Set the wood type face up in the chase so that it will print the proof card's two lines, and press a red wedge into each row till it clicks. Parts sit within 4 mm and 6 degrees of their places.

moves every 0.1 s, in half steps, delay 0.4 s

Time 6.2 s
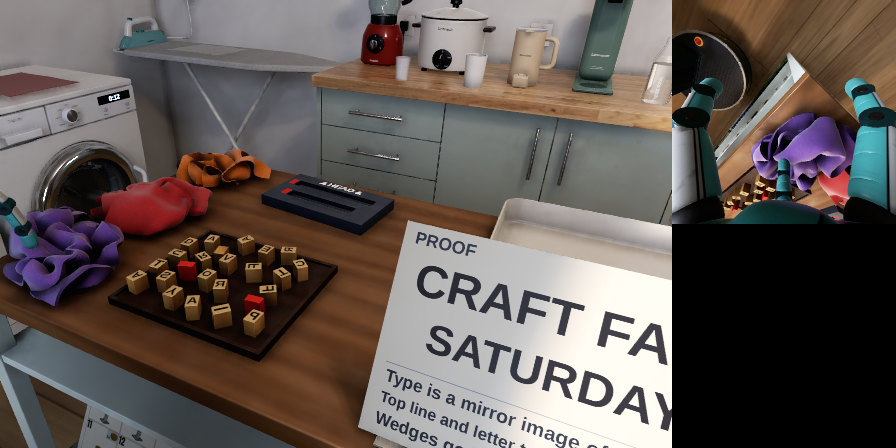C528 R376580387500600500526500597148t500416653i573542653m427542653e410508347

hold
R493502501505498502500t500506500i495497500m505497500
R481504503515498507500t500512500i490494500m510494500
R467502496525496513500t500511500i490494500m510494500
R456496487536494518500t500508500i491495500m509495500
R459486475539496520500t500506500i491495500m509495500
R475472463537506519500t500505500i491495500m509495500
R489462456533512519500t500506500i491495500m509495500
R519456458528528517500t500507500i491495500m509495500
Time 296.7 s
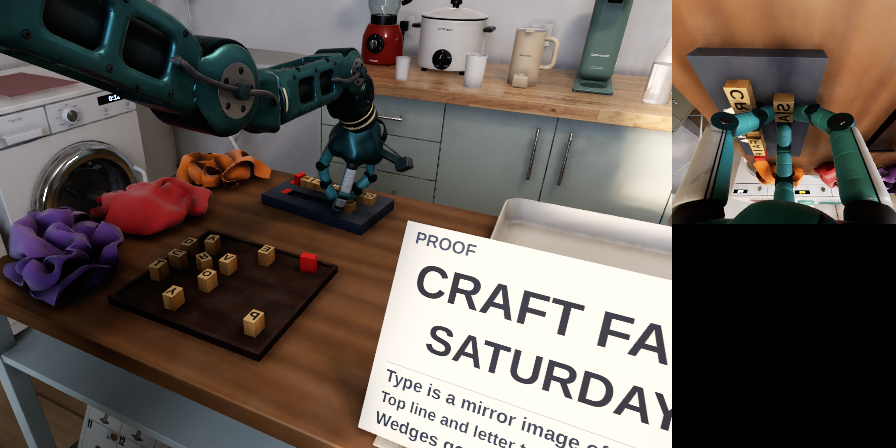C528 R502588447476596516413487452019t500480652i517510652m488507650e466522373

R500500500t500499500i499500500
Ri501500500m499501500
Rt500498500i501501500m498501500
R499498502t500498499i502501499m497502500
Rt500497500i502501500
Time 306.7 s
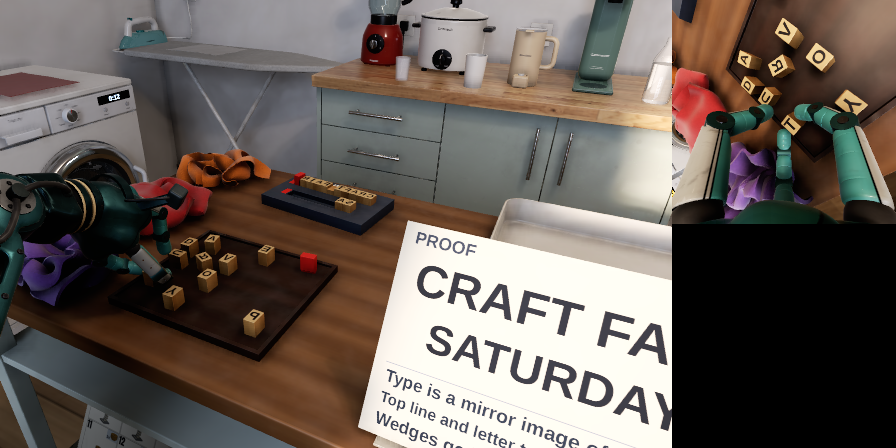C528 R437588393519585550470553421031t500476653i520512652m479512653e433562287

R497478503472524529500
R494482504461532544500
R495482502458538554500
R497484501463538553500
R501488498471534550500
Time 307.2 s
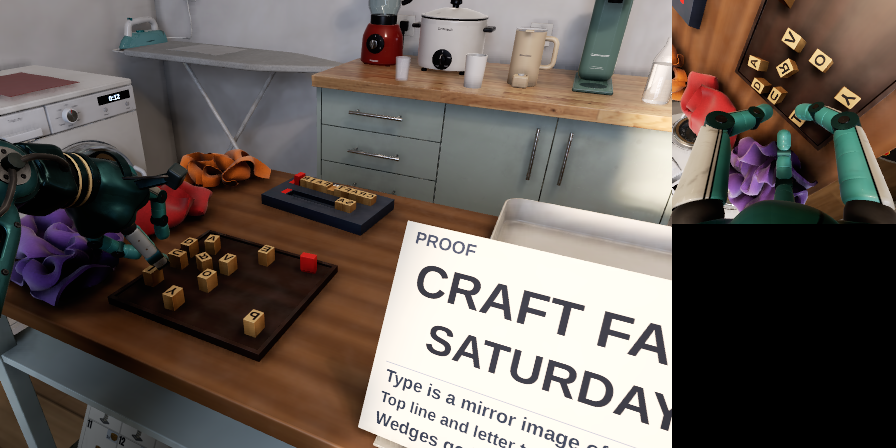C528 R437581392517588545464548420032t500476653i521512653m479512653e431564292

R503494499479526541500
R503498499487520529500
R501504498493510515500
R498508499498504505500
hold
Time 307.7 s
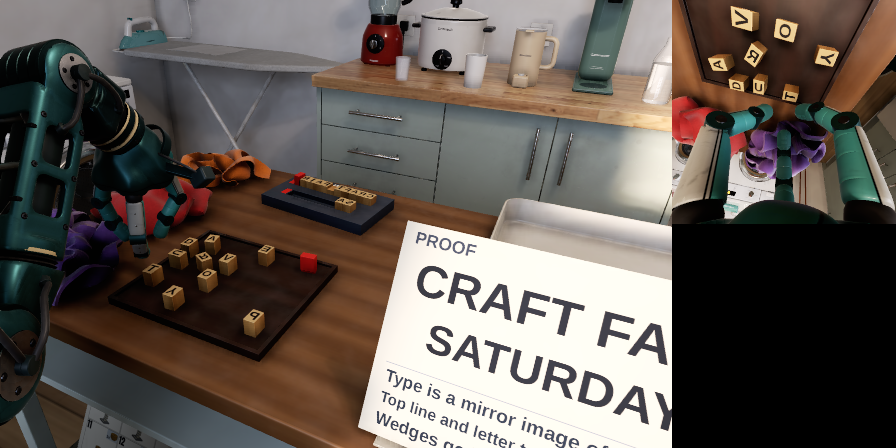C528 R435577392484598515429499429032t500476653i521512653m479512653e429564321

R500504500
hold
hold
hold
R500516500500504500500
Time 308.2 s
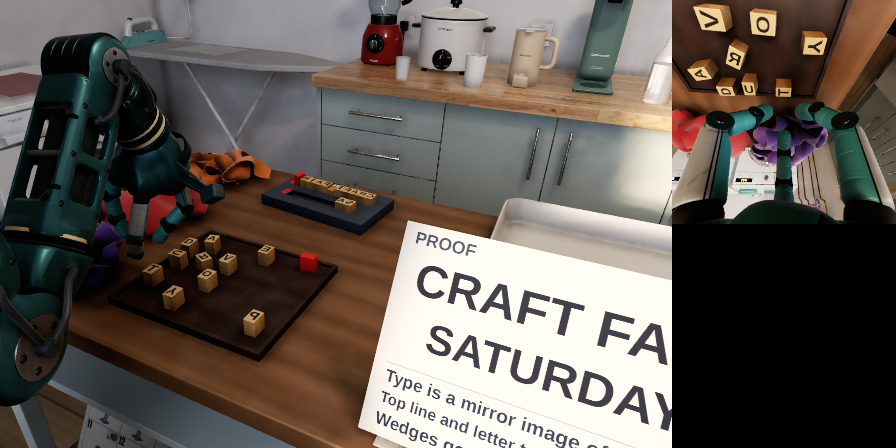C528 R434578392471595511424484436032t500476653i521512653m479512653e431564325

R500532500500506500500
R500538500500506500500
R500534500
R499528502
R500524500
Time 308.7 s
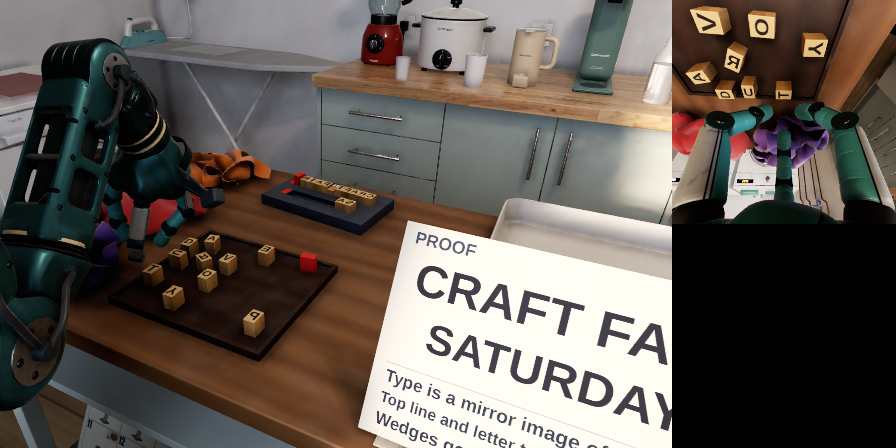C528 R435580392471595511423484438032t500476653i521512653m479512653e431564324

R500516500
R500510500
hold
R500502500
hold
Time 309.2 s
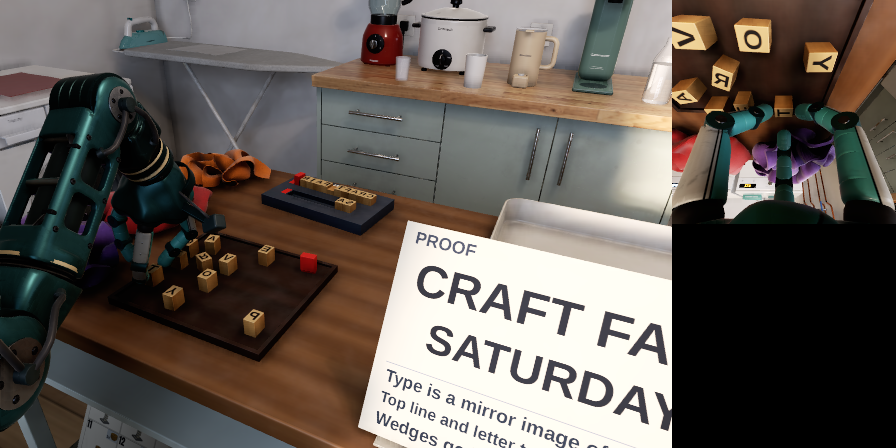C528 R435588392471595512422484439032t500476653i521512653m479512653e430565319

hold
Rt500505500i495497500m505497500
hold
Rt500505500i495497500m505497500
Rt500502498i497498498m503498498
Rt500505497i494496496m505497497
hold
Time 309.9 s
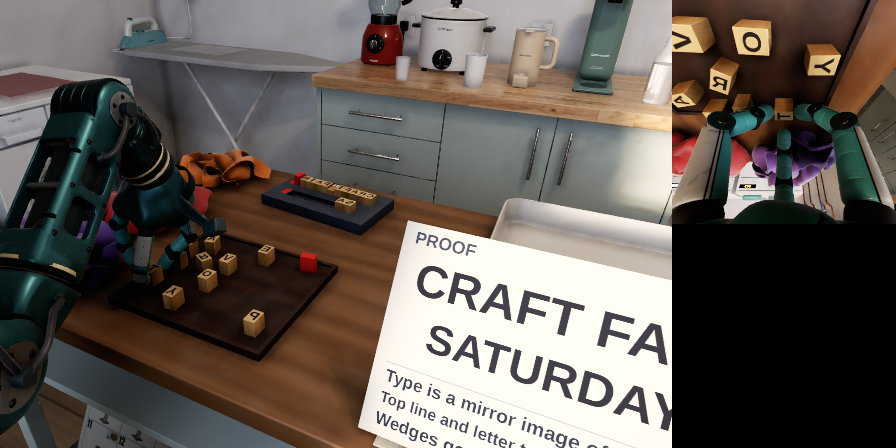C528 R435589392472595512422484439030t500477653i520512653m480512653e430565318

R500498500t500506498i494496497m504498498
R500492500m502499499
R500478500
R500462500
R509452509
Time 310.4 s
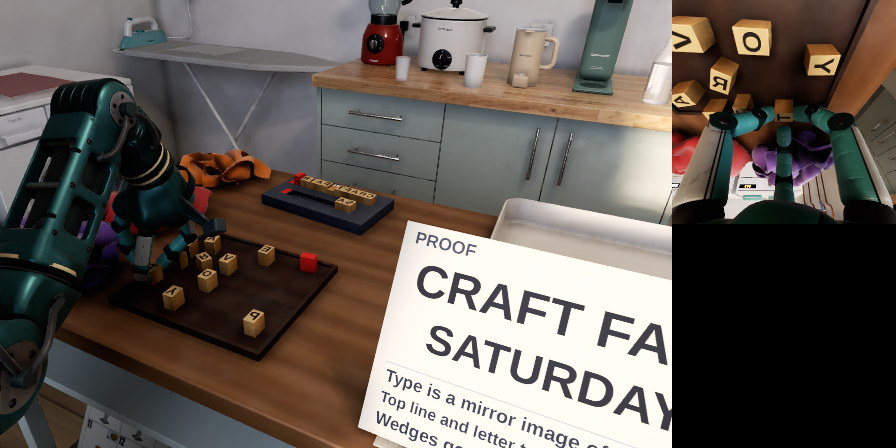C528 R435589392472595512422484439019t500480652i517510652m488507650e430565318

R523448521501502498500
R547456543503504499500
R573472568505506498500
R589486584506506496500
R594492588509506495500
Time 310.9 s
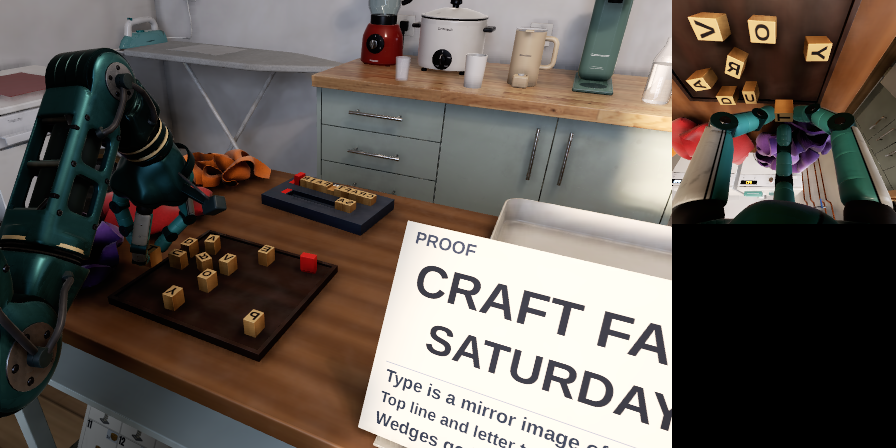C528 R436580393472595512422485439018t500480652i517510652m489506650e430564323

R596496589509508495500
R596500589509508495500
R595500591509508495500
R596502589509508495500
R596506589510508493500
